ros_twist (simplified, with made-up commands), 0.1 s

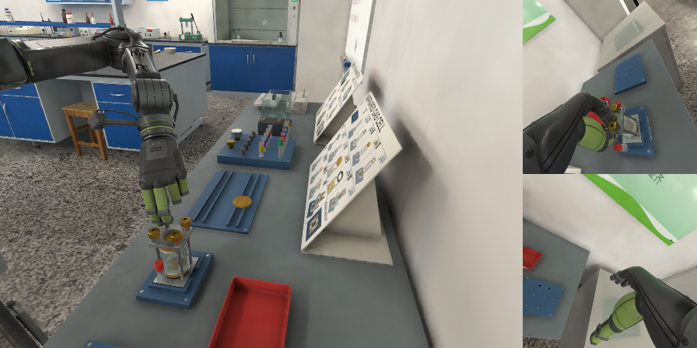R 502 -148 423, 0 0 -100, 100 0 0, 96, tips 15 -12 123, 21 106 124, 4 106 125, -13 107 122, -28 104 102. L 433 274 134, 12 0 -99, -62 78 -8, 10, tips 14 -35 123, 24 -61 125, 7 -59 125, -10 -41 57, -22 -41 52. Base. Camera 787 -55 467, -38 79 -48, 90 44 1

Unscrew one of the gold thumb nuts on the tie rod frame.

right_twist: {linear: {x: 0.000, y: 0.000, z: 0.000}, angular: {x: 0.00, y: 0.00, z: 0.00}}
right_gripper: {position: 0.096}
right_thumb: {thumb_x: 0.000, thumb_y: 0.000, thumb_z: 0.000}
right_index: {index_x: 0.000, index_y: 0.000, index_z: 0.000}
right_middle: {middle_x: 0.000, middle_y: 0.000, middle_z: 0.000}
right_ring: {ring_x: 0.000, ring_y: 0.000, ring_z: 0.000}
right_little: {little_x: 0.000, little_y: 0.000, little_z: 0.000}
left_twist: {linear: {x: 0.001, y: -0.003, z: -0.004}, angular: {x: 0.00, y: 0.02, z: 1.18}}
left_gripper: {position: 0.000}
left_thumb: {thumb_x: 0.000, thumb_y: 0.000, thumb_z: 0.000}
left_index: {index_x: 0.000, index_y: 0.000, index_z: 0.000}
left_middle: {middle_x: 0.000, middle_y: 0.000, middle_z: 0.000}
left_ring: {ring_x: 0.000, ring_y: 0.000, ring_z: 0.000}
left_little: {little_x: 0.000, little_y: 0.000, little_z: 0.000}
cmd_vel: {linear: {x: 0.000, y: 0.000}, angular: {z: 0.00}}
